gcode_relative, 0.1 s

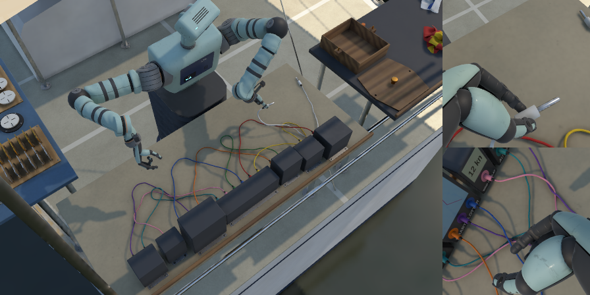R 443 -419 220, 56 66 -50, 18 -68 -71, 18, tips 13 18 105, 13 61 105, 5 36 62. L 432 157 111, 60 43 -68, 80 -26 54, 4, tips 14 -27 105, 13 -50 106, 6 -37 55. Base. Camera 1293 -690 1628, -45 31 -84, 61 80 -3

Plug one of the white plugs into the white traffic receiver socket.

T1 G91 G1 X0.0 Y0.0 Z0.0 A0.0 B0.0 C0.0 S17.9
T2 G91 G1 X7.1 Y-0.4 Z-2.0 A-0.2 B-1.0 C-3.7 S0.0
